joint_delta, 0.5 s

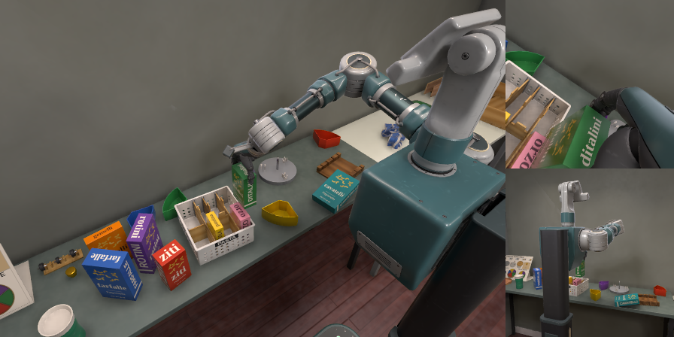R joints 102 9 -104 105 62 -83 105, 501 119 285, -1 0 -100, 100 -8 -1, 75, tips 16 3 125, 23 92 125, 6 92 125, -10 43 56, -22 42 51. Torso joints 783. Base. Camera -117 509 921, 63 -43 -65, -57 -82 -1

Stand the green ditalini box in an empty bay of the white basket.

R436375546376472438506485t500521499i499489500m500489499r500500500l501499501 B500500500
